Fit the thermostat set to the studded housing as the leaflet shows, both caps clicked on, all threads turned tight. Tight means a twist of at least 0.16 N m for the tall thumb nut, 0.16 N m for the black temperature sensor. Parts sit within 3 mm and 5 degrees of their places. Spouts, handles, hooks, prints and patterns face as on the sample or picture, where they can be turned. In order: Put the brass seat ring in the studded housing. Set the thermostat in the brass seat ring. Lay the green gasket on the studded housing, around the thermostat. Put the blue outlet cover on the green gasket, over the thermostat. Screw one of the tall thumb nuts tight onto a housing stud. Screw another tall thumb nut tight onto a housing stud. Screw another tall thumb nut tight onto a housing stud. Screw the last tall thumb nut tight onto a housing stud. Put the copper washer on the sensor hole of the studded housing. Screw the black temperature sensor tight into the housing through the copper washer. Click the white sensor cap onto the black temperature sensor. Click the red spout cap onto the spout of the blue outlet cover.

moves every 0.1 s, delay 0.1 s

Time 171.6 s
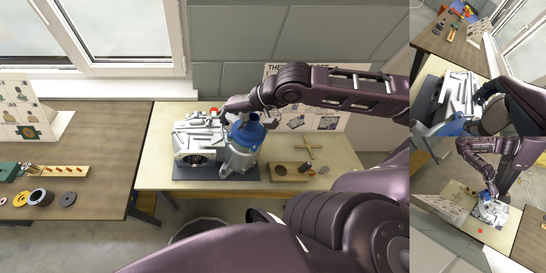C556 R522597326500600500411499546035t513516605i520563606m505563606r492534555l482533550e604548289 E480557

R484499514500495500500e486489519
R486499503500495499500
R494499492500496499500
R503500487500496500500
R507500486500496501500
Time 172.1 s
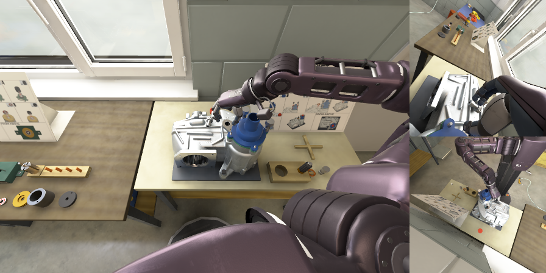C556 R518597328500600500408500538035t513515605i520563606m505564606r492534555l482533550e600545295 E480557

R503500486500496500500
R496500486500496500500
R489500490500496500500
R486500494500496500500
R488500494500496500500
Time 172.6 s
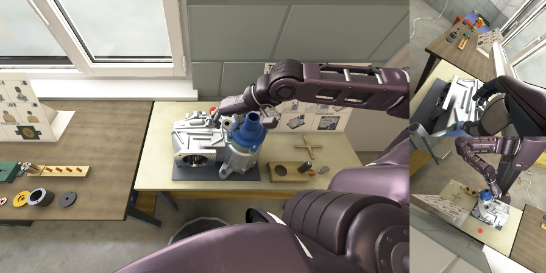C556 R517597323500600500405500531035t513515605i520563606m505564606r492534555l482533550e602546293 E480557

R494500491500496500500
R506500492500496500500
R516500497500496500500
R517500515500496500500
R510500529500496500500
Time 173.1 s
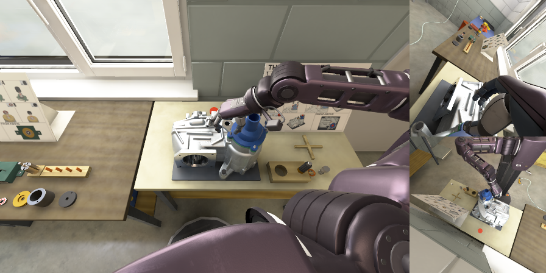C556 R519597321499600500403499525035t513515605i520563606m505564606r492534555l482533550e602547292 E480557

R494500528500496499500
R483500515500496499500
R486500500500496500500
R496499491500496500500
R505499488501496500500
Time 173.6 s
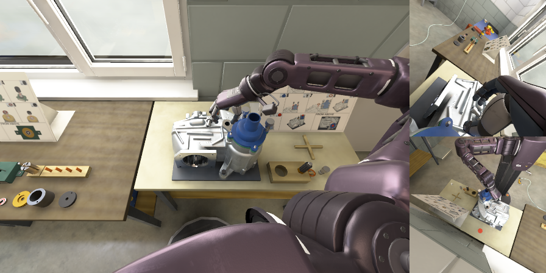C556 R517597329500600500402500517035t513515605i520563606m505564606r492534555l482533550e599545297 E480557

R509499489501496500500
R506500487500496500500
R500500486500496500500
R492500488500496500500
R487500491500496500500
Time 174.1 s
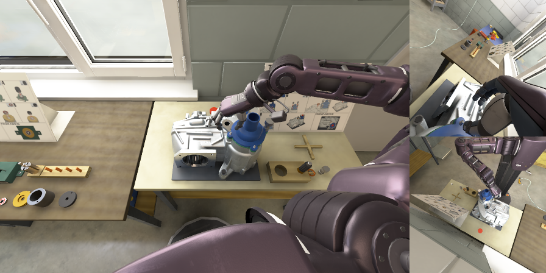C556 R519597323500600500401500510035t513515605i520563606m505564606r492534555l482533550e601546294 E480557

R489500491500496500500
R496500491500496500500
R508500494500496500500
R516500501500496500500
R512500518500496500500
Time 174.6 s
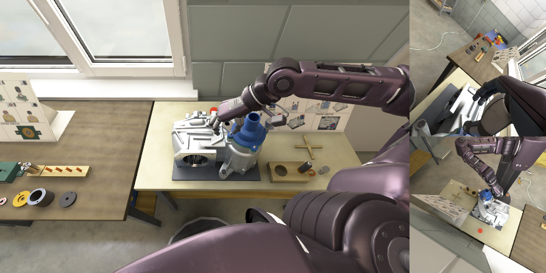C556 R518597319500600500400500503035t513515605i520563606m505564606r492534555l482533550e601546294 E480557

R502500531499496500500e490492513
R488500526499496499500
R481499511500496499500
R486500497501496500500
R498500490501496500500
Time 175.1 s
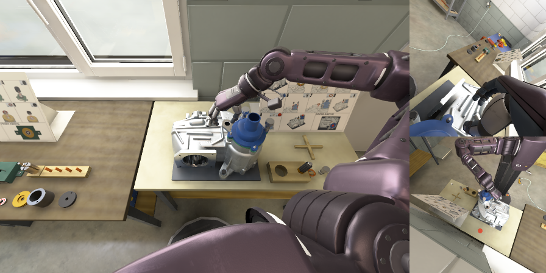C556 R516597328500600500400500496035t513515605i520563606m505564606r492534555l482533550e596543300 E480557

R508500489500496500500
R511499491500496500500
R508500489500496500500
R503500486500496500500
R495500486500496500500
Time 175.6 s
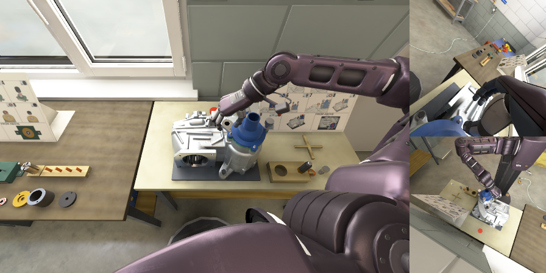C556 R519597323500600500401500489035t513515605i520563606m505564606r492534555l482533550e598545297 E480557

R490499489500496500500
R492500490500496500500
R498500490500496500500
R509500496500496500500
R515499505500496500500
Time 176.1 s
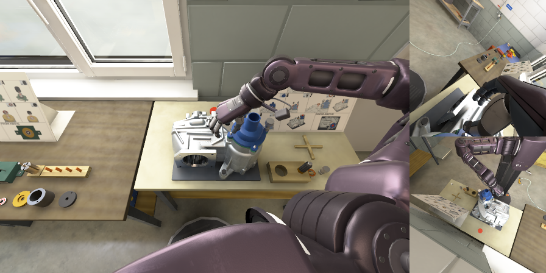C556 R517597318500600500402500482035t513515605i520563606m505564606r492534555l482533550e599545297 E480557

R508500521500496500500
R495500531500496500500
R482500523500496499500e481490523
R478500506500496499500e484492518
R487499494500496500500e492495508
